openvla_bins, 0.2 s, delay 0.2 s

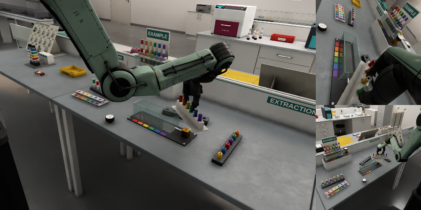R 135 -6 923, -4 89 45, -33 -44 84, 22, tips 19 28 149, 20 83 150, 8 54 76, -13 52 67. Base. Camera 587, 5 -89 -45

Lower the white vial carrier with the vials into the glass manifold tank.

104 115 144 128 106 116 14 128 128 128 128 128 128 128 128 128 128 128 128 128 128 128
